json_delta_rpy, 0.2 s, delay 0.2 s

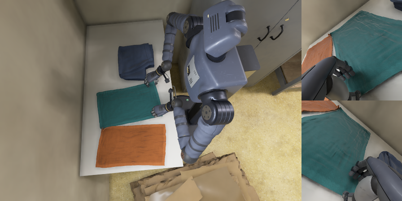R 308 -166 826, 2 7 -100, 99 12 3, 39, tips 15 20 124, 21 74 125, 4 73 125, -12 74 122, -27 76 109. L 286 47 826, 3 -7 -100, -100 -4 -3, 38, tips 15 -20 125, 21 -73 125, 4 -74 125, -12 -74 122, -28 -76 109. Base. Camera 355 383 2025, -2 -33 -94, -99 12 -2

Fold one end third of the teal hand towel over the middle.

{"right": {"position": {"x": 0.7, "y": 0.6, "z": -3.4}}, "left": {"position": {"x": 0.9, "y": 0.0, "z": -2.8}}}
